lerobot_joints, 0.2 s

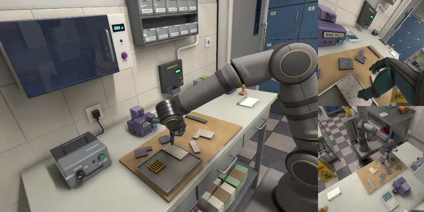R joints 10 15 41 108 -54 74 133, 466 71 86, 20 0 -98, 23 -97 5, 58, tips 12 4 105, 18 74 106, 3 75 105. Torso joints 497. Base. Camera 61 484 494, 69 -59 -41, -69 -72 -13
{"j1.pos": 9.6, "j2.pos": 15.4, "j3.pos": 41.2, "j4.pos": 107.9, "j5.pos": -54.1, "j6.pos": 74.2, "j7.pos": 133.2, "grip.pos": 72, "thumb_x.pos": 12.3, "thumb_y.pos": 3.8, "thumb_z.pos": 104.6, "index_x.pos": 17.7, "index_y.pos": 74.4, "index_z.pos": 105.6, "middle_x.pos": 3.2, "middle_y.pos": 74.6, "middle_z.pos": 105.3, "t1.pos": 497.4, "forward.pos": 0.0, "left.pos": 0.0, "turn_left.pos": 0.0}

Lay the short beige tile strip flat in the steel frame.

{"j1.pos": 15.0, "j2.pos": 10.3, "j3.pos": 39.8, "j4.pos": 113.6, "j5.pos": -59.8, "j6.pos": 58.3, "j7.pos": 121.3, "grip.pos": 73, "thumb_x.pos": 12.3, "thumb_y.pos": 3.8, "thumb_z.pos": 104.6, "index_x.pos": 17.6, "index_y.pos": 74.1, "index_z.pos": 105.6, "middle_x.pos": 3.3, "middle_y.pos": 74.8, "middle_z.pos": 105.4, "t1.pos": 497.4, "forward.pos": -0.1, "left.pos": 0.0, "turn_left.pos": 0.0}
